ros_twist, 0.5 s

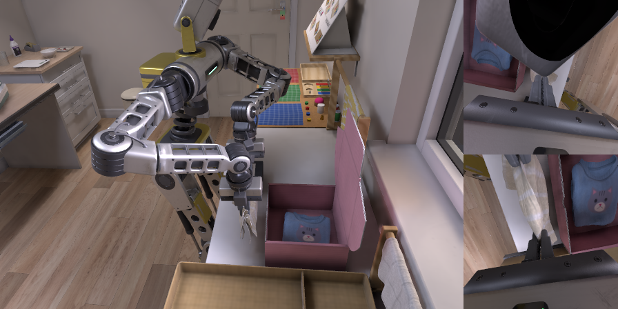R 312 -342 141, 2 16 -99, 98 19 5, 4. L 291 -231 175, 9 -23 -97, -98 -19 -5, 2. Base. Camera 534 -1022 810, -29 78 -55, 95 31 -6

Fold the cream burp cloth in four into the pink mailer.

right_twist: {linear: {x: 0.010, y: 0.002, z: 0.000}, angular: {x: 0.01, y: -0.02, z: -0.01}}
right_gripper: {position: 0.000}
left_twist: {linear: {x: 0.011, y: 0.003, z: -0.003}, angular: {x: 0.00, y: 0.00, z: 0.00}}
left_gripper: {position: 0.000}
cmd_vel: {linear: {x: 0.000, y: 0.000}, angular: {z: 0.000}}
